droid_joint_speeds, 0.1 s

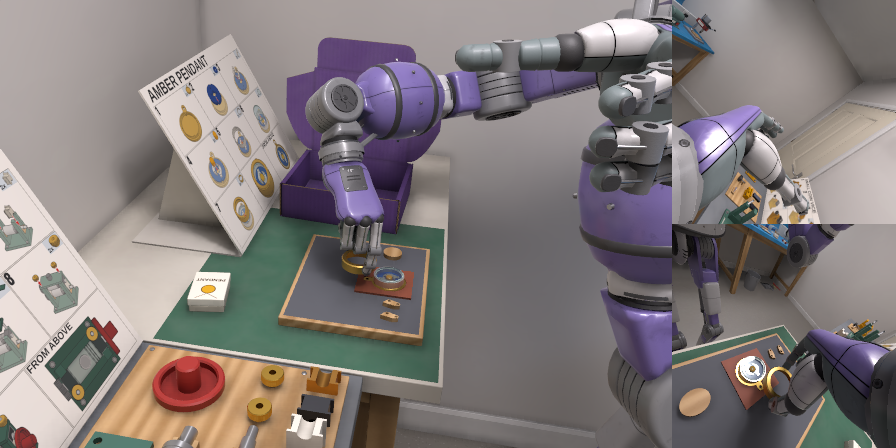R joints 71 30 -58 67 96 -85 -82, 491 -116 65, 1 0 -100, -33 94 0, 30, tips 15 15 124, 15 77 125, 6 45 62, -10 43 56. L joints 48 12 -8 139 -56 -98 102, 434 349 458, 93 36 -2, 36 -93 -3, 96, tips 15 12 123, 21 -106 124, 4 -106 125, -13 -107 122. Torso joints 512. Base. Camera 536 660 540, -1 -88 -48, -100 -2 5

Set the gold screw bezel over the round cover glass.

[0.21, -0.33, -0.26, -0.34, -0.07, -0.86, -1.49, 0.84, 0.000, 0.000, 0.000, 0.000, 0.000, 0.000, 0.000, 0.000, 0.000, 0.000, 0.000, 0.000, 0.00, 0.00, 0.00, 0.00, 0.00, 0.00, 0.00, 0.00, 0.000, 0.000, 0.000, 0.000, 0.000, 0.000, 0.000, 0.000, 0.000, 0.000, 0.000, 0.000, 0.000, 0.000, 0.000, 0.00]
